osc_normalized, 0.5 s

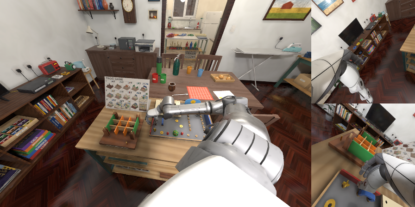R 501 -367 69, 0 0 -100, 78 63 0, 20, tips 16 33 134, 25 69 136, 7 69 136, -11 43 71. L 353 419 492, -1 0 -100, -97 -26 1, 104, tips 9 10 133, 25 -112 135, 6 -113 135, -11 -113 131. Base. Head -42 42. Camera 115 -56 719, 55 -50 -67, -67 -74 0

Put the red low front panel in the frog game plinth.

[0.010, 0.005, -0.048, 0.000, 0.000, 0.000, 0.61, 0.000, 0.000, 0.000, 0.000, 0.000, 0.000, 0.000, 0.000, 0.000, 0.000, 0.000, 0.000, 0.000, 0.000, 0.000, 0.000, 0.000, 0.000, -1.00, 0.000, 0.000, 0.000, 0.000, 0.000, 0.000, 0.000, 0.000, 0.000, 0.000, 0.000, 0.000, 0.000, 0.000, 0.000, 0.000, 0.000]
